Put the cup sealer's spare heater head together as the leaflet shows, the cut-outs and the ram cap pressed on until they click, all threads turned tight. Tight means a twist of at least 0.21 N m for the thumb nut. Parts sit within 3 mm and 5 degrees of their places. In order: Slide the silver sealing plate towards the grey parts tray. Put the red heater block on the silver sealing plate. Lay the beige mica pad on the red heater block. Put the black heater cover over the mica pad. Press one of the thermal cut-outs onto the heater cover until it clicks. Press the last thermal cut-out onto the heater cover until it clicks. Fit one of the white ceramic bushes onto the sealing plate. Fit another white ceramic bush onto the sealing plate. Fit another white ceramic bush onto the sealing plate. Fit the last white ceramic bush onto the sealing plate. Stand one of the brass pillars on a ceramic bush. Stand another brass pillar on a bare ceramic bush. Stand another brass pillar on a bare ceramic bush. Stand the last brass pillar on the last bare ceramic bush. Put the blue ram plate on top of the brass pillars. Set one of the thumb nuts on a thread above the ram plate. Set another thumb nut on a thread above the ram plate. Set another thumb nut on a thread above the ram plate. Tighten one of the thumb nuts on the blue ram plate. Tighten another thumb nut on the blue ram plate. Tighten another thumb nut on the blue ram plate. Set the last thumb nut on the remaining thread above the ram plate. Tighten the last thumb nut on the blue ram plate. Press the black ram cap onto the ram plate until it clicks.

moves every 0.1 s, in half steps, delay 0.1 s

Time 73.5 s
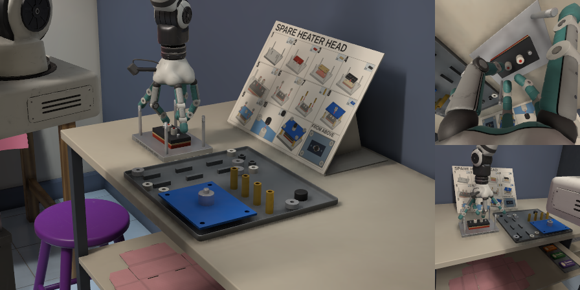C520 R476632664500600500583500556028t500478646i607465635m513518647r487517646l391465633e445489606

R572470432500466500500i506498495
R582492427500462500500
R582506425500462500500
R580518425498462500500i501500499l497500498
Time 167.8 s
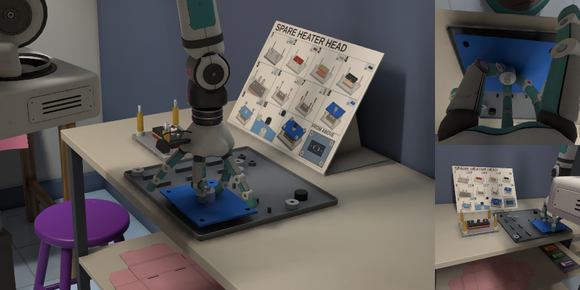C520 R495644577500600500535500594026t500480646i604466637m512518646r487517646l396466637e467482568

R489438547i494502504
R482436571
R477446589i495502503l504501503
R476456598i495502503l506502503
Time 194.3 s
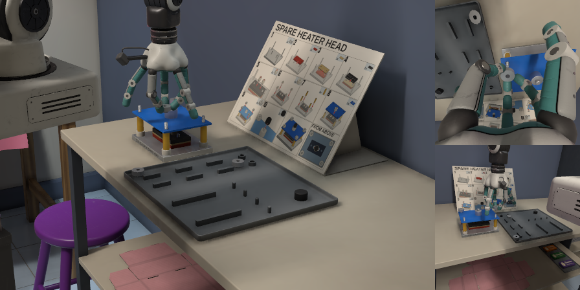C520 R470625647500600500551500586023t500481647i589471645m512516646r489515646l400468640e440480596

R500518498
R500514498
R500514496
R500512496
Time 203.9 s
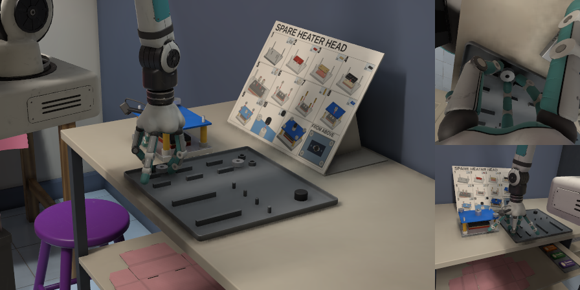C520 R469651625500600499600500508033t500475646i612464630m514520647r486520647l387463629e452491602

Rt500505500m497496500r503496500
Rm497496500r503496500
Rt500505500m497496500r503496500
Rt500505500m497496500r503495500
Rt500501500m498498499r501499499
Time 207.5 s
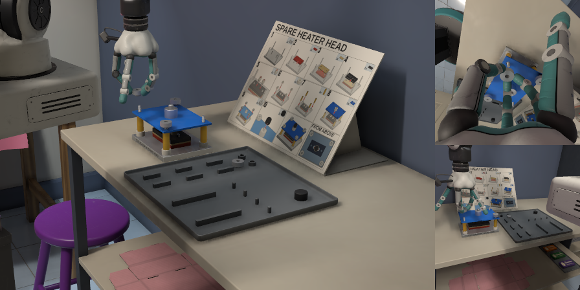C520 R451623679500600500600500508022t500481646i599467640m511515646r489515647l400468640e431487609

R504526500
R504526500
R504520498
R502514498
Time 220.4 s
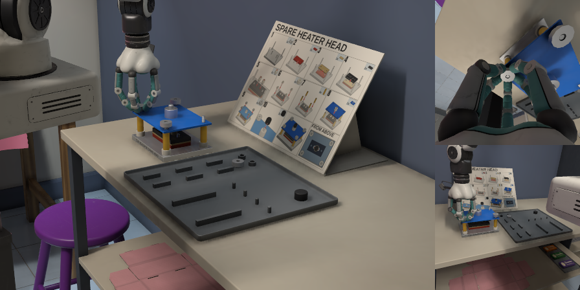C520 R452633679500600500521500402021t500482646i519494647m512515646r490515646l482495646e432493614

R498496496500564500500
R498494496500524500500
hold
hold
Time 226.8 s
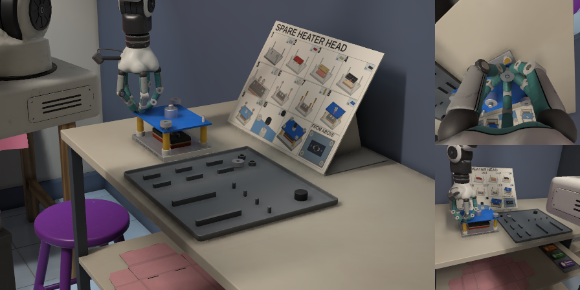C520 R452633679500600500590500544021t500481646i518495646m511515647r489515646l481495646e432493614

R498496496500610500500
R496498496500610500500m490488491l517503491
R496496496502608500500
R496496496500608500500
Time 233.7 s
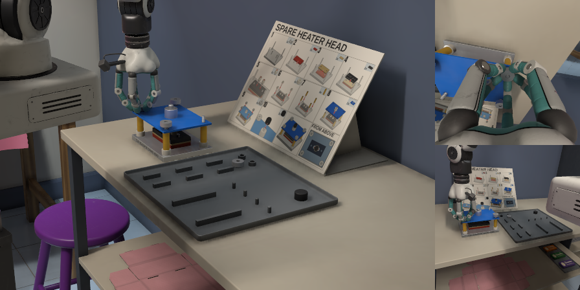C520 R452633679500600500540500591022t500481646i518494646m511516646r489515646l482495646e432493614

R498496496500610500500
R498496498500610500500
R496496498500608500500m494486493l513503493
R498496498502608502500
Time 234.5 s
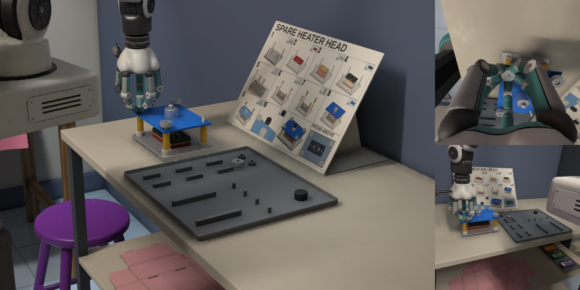C520 R451633679500600500590500456022t500481646i518494646m512516646r490515646l483495646e432493614

R498496498500608500500
R498496498502608500500
R498496498502610500500
R500496498500602500500
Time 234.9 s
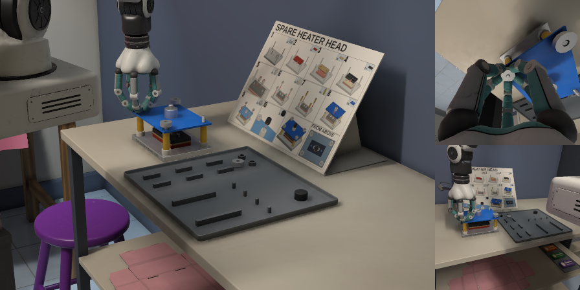C520 R451633679500600500531500405022t500481646i519493646m512516646r491515646l483495646e432493614

R500496498500564500500
hold
hold
R500496498500500500500
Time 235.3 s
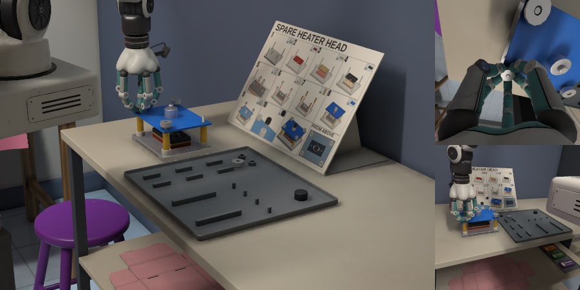C520 R451633679500600500492500400022t500481647i519493646m512515646r490515646l483495646e432493614

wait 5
R500494496
hold
Ri485505492m493487492r506487492l512503493
hold
hold
Rt500506497i492503496m496493496r503494496l506501497
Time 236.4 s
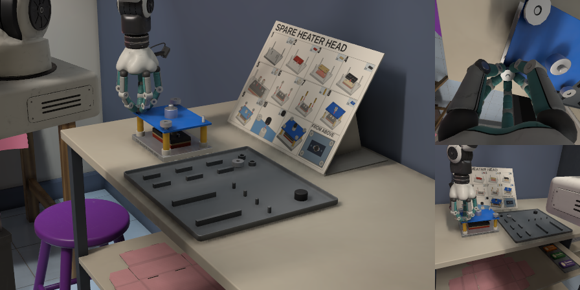C520 R451633679500600500493500400022t500481647i519493646m512515646r490514646l483494646e432493614

R500494498500494500500t500501500i499500500m500500501r501500500l500501500
R500494498500476500500t500499500i501500500m500501500r500501500l499500500
R500496498500454500500m501501500
R500496498500426500500t500499499i501499499r500500499l500500499
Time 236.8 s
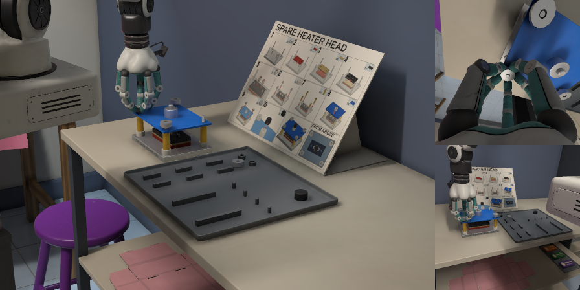C520 R451633679500600500510500401025t500479647i520493647m513517647r489516647l481493646e432493614

R500498498500404500500m501500499r500501499l499500499
R500498496500396500500t500496500i503498500m503503500r498504500l496499500
R500498496500394500500i503498500m502503500r498504500l496499500
R500498498500394500500i502499500
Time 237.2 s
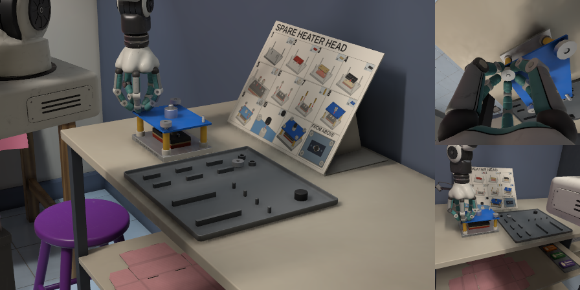C520 R451633679501600500575500434031t500476647i523492647m515519646r487519646l479493646e432493614

R500498498500394500500i501500500r498502500
R500498498500392500500t500499500l499500501
R500498496500392500500l499500501
R500498496500394500500l499500501
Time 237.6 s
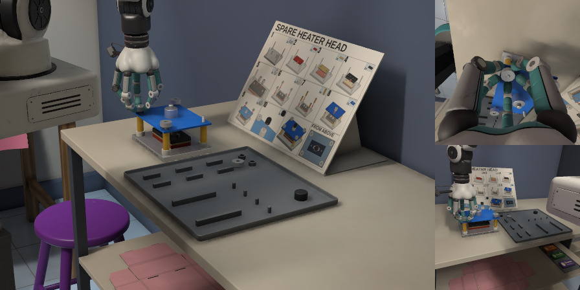C520 R451633679501600500600499507034t500475647i524492646m515520647r486520646l477492646e432493614

R500498498500394500500
R500498498500394500500
R500498496500394500500
R500498496500394500500
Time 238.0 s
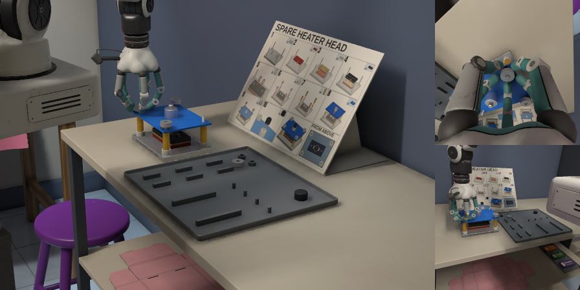C520 R451633679500600500565500576035t500475647i524492646m515520647r486521646l476492647e432493614

R500496498500394500500
R500498498500394500500
R500498498500394500500
R500498498500392500500
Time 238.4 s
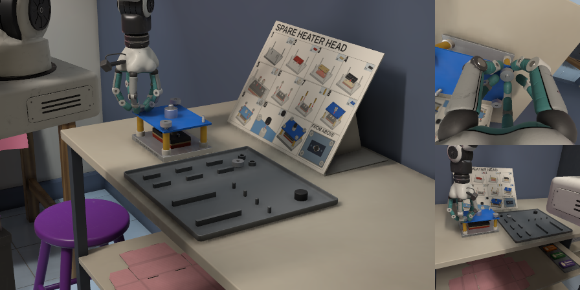C520 R451633679500600500493500600035t500475647i524492646m515520647r486521646l476492647e432493614

R500498498500392500500
R500498496500394498500
R500498496500394498500
R500496498500394500500
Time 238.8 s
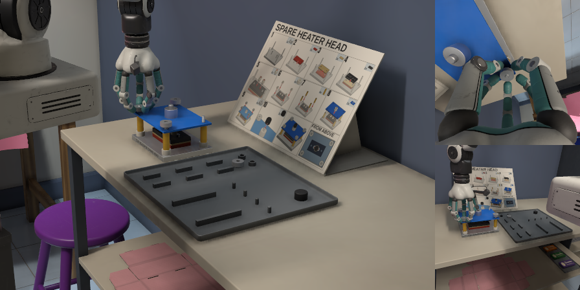C520 R451633679500600500424500564035t500475647i524492646m515520647r486521646l476492647e432493614

R500498498500394500500
R500498496500398500500
R500498496500432500500
hold
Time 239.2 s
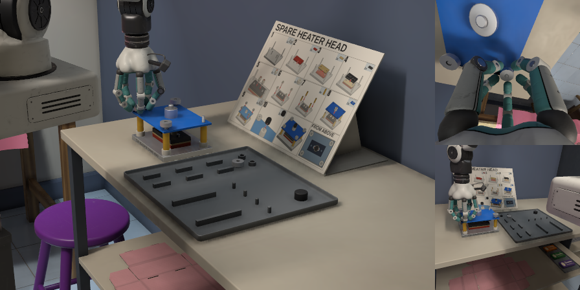C520 R451633679500600500400500502035t500475647i524492646m515520647r486521646l476492647e432493614

hold
hold
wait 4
Rt500503500i498501500m498498500r501498500l503501500
R500500498500506500500t500507500i494502500m496495500r503495500l507502500
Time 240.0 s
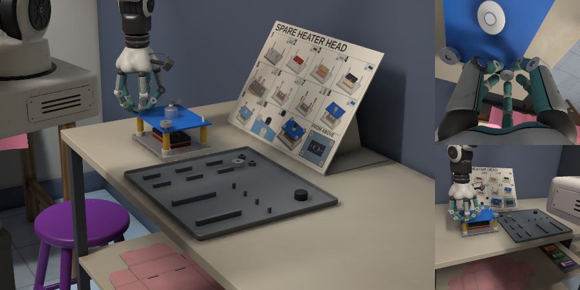C520 R451633679500600500400500501034t500475647i523492647m515520647r486520646l477493647e432493614

R500500498500524500500t500510500i491503500m494492500r505492500l510503500
R500498496500546500500t500505500i495502500m497496500r505492500l506502500
R498498496500574500500t500499499m499499500r503496500l500500499
R498500496500594500500t500508496i492503496m494493495r504494496l510502495
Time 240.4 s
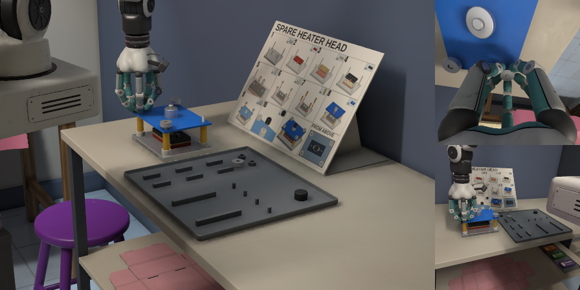C520 R451633679500600500406500534024t500479648i519493648m512516648r489516648l481494648e432493614

R500500496500604500500t500517491i481507488m487483488r511485488l522506487
R500498496500606500500t500525486i472510479m482476480r517477479l532509478
R498496496502608500500t500526484i469511477m481473477r518473476l534510475
R498496496502608500500i470511477m481473476l534508475
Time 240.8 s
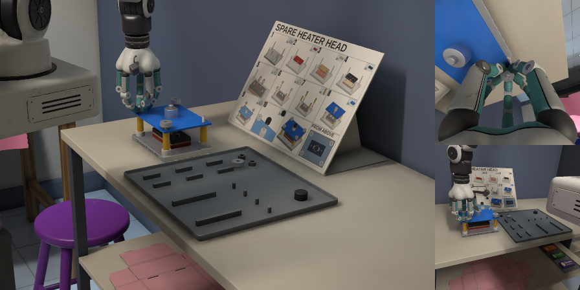C520 R451633679500600500457500590020t500482647i516493646m511514646r491516646l482496647e432493614

R500496496500606502500i471512478m481474477r516472477
R500496496500606502500i472513478l534506475
R498496496500606500500r515471477
R498496496500606500500
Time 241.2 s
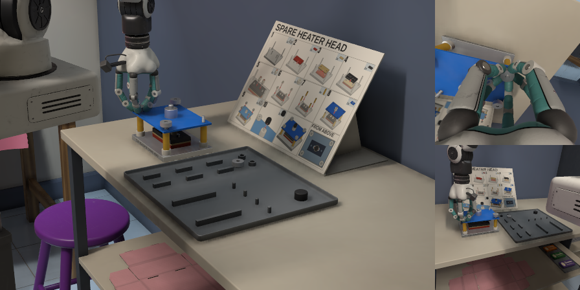C520 R451633679500600500534500594020t500482646i516493646m511514646r491516646l482496647e432493614

R498496496500608500500
R500496496500608500500t500524485i472513478r514470476l534505475
R500496496502606500500
R498494496502602500500
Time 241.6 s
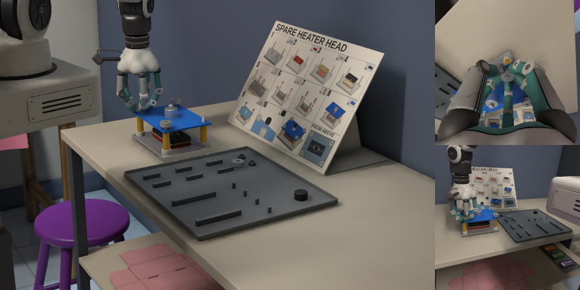C520 R452633679501600500591499542020t500482647i516493646m511514646r491516646l482496647e432493614

R498494496500586502500
R498496496500562502500
R498494494500534500500
Ri472514478r513469476l534505475
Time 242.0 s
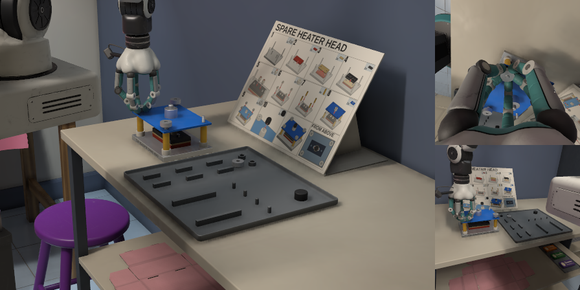C520 R452633679500600500600500496020t500482647i516493646m511514646r491516646l483496647e432493614

hold
hold
R498494496500540500500
R498494496500572500500
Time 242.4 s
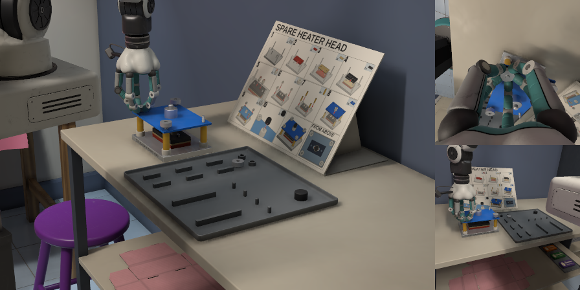C520 R452633679500600500599500484020t500482647i516494646m511514646r491516646l483496647e432493614

R498494494500556500500
Ri472515478r512468476l534504476
hold
hold
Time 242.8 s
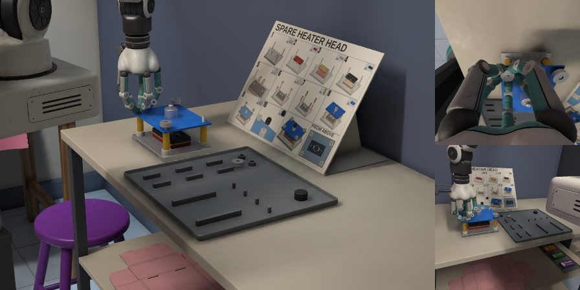C520 R452633679500600500592500460020t500482647i516494646m511514646r490516646l483495647e432493614

R498494496500540500500
R498494496500574500500
R498494496500556500500
hold
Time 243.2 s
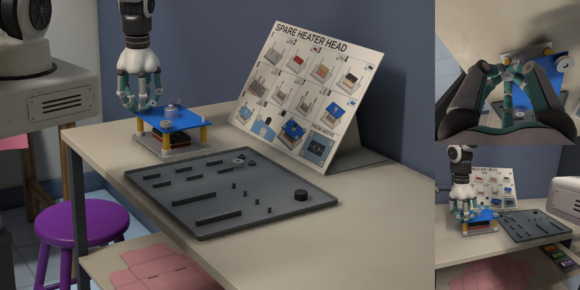C520 R452633679500600500573500432020t500482647i516494646m511514646r491516646l483495647e432493614

Ri472516477r511468475l534504475
hold
R498494496502508500500
R498494496502540500500
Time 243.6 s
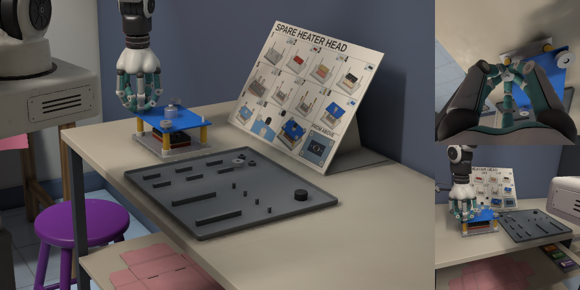C520 R452633679500600500571500429020t500482647i516494646m511514646r490515646l483495647e432493614

R498494496500570500500
R498494496500554500500
R498494496500522500500
Ri473517477m480475477r510467475l535503475
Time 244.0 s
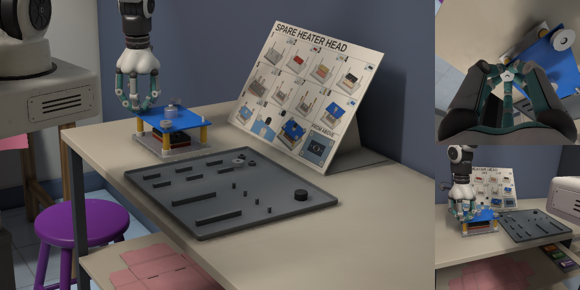C520 R452633679500600500543500410020t500482647i516493646m511514646r491515646l483495647e432493614

hold
R498494496500508500500
R498494496500540500500
R498494496500570500500
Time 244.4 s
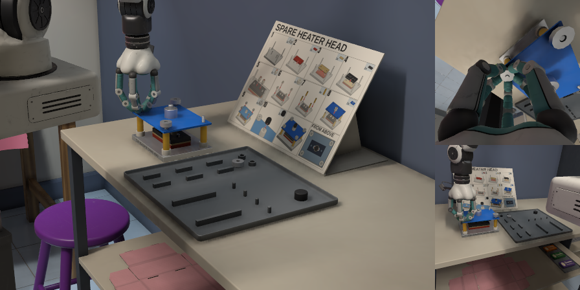C520 R452633679500600500532500405020t500482647i516493646m511514646r491515646l483495647e432493614

R498494496500554500500i473518477m479476477
R498494496500522500500
R498494498500506500500
Ri473520477m479477478r508466475l535502475
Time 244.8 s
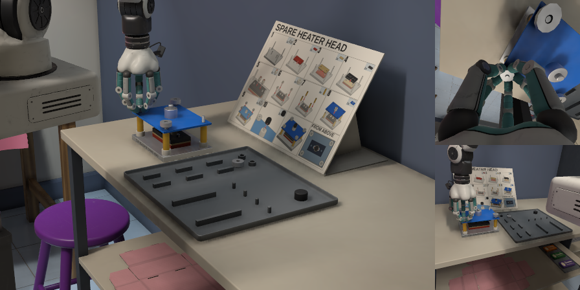C520 R452633679500600500509500400020t500482647i516492646m512513646r491516646l483496647e432493614

Rt500519489i477513484m483482485r510473481l528501483
Rt500507497i492506496m494493496r503490496l510501496
R498494496500496500500t500499500i501500500m500501500r499500500l499500500
R498496496500478500500r499500500
R498496498500454500500t500500499m500501499r499500499
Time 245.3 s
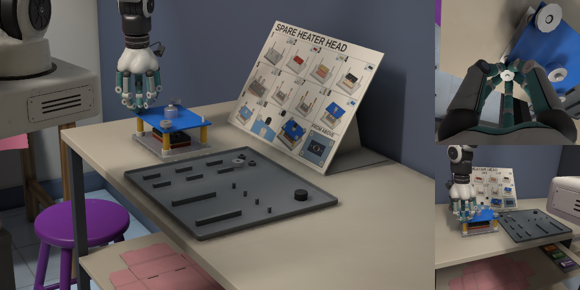C520 R451633679500600500516500401024t500479648i519491647m513515647r491517647l481496647e432493614

R498496498500426500500t500500499i500501499r499500499l500499499
R500496498500404500500t500498499i501499499m501501499r498502499l498499499
R500496498500396500500t500495499i504498499m503503499r496504500l493498499
R500498498500396500500i504499499m503504499l494498500
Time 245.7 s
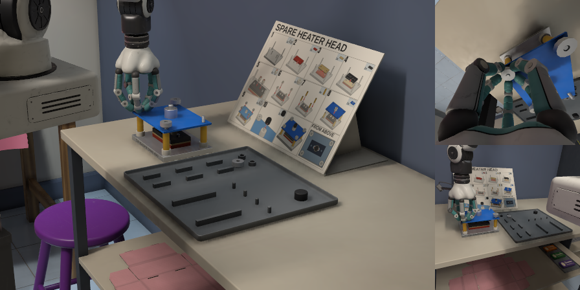C520 R451633679500600500572500430029t500477647i521491646m514517646r489519645l479494646e432493614

R500498498500396500500m501504500r497502501l496498501
R500498498500396500500r498501501
R500498498500426500500i500501501
R500498496500468500500l501500500
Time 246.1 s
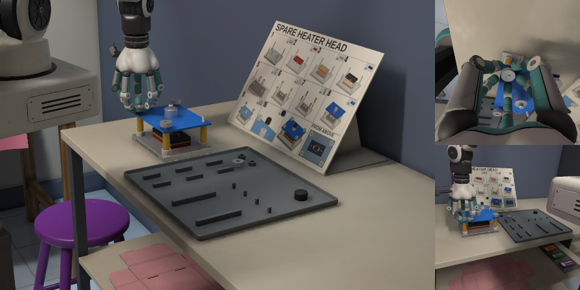C520 R451633679500600500600500492035t500474646i524491646m515521646r486521646l475492647e432493614

Rt500501500r499500500
hold
Rt500500501i499501500r500499500l501500500
Rt500503501i496502500m498498501r502496500l505501500
R500498498500502500500t500506500i492503500m496495501r504494500l508502500
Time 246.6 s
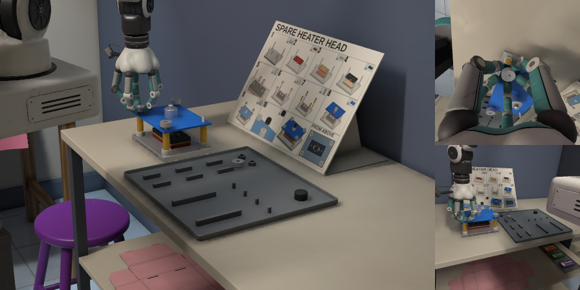C520 R451633679500600500600500495034t500475647i523493647m515521646r486520647l477493647e432493614

R500498498500518500500t500509500i494502500m494492500r506492500l506502500
R500498498500540500500t500506500i494502500m497495500r503496500l506502500
R500498496500566500500t500505500i499500499m499499499r500500499l501500499
R500498496502588500500t500506496i489505494m493492494r506491494l511502494
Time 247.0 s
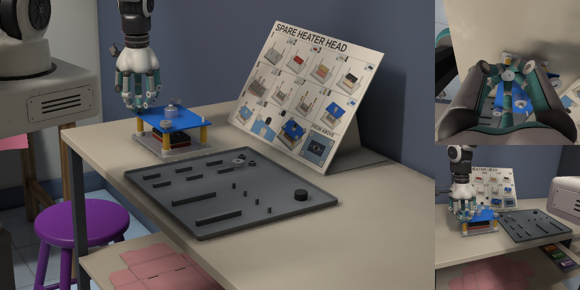C520 R451633679500600500595500468024t500481648i519493648m514516648r489517648l481495648e432493614

R500498496502586500500t500514491i478508486m484483487r512481487l521506487
R502498498500568500500t500521486i471512479m477476479r516473480l527508482
R500496498500542500500t500523485i470515477m476475477r515470478l529507480
R500496496500518500500t500523484i471518476m475476476r514469476l531504478
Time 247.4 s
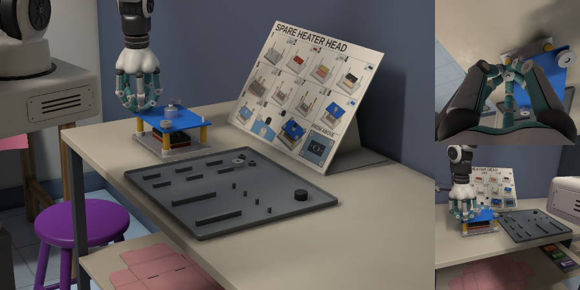C520 R451633679500600500568500426021t500483646i515489646m515512646r494518646l484498646e432493614

Rt500523485i472520476m474477476r513468476l531502478
Ri472521476m473478476r512467476l531501479
Ri472522476r511467476l531500479
R500496496502530500500i473523476m472479476r511466476
R500496498502568500500l532499479
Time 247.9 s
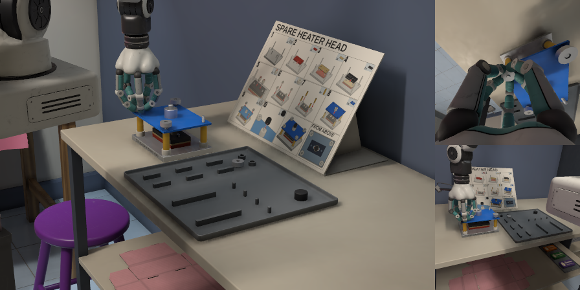C520 R451633679500600500565500424021t500483646i515489646m515512646r493517646l484498645e432493614

R502494496500562500500i473525476m471479476r512468476l532498479
R502494496500532500500i474526476m469481476r514470477l532495479
Rt501523485i474528475m467482475l532493479
Rt501523485i475529476r514469476l532491479
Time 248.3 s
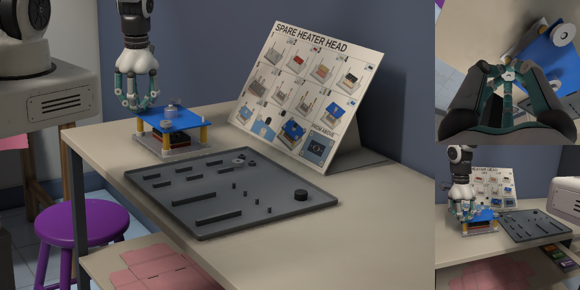C520 R451633679500600500537500407020t500483646i514488646m516511646r491514646l484500645e432493614

Rt501523485m466483475l533490478
R502494496500520500500t501523485i475530475l533489478
R502494496500544500500
R502496496500542500500t501523485i476532475m465483474r513469476l533488478
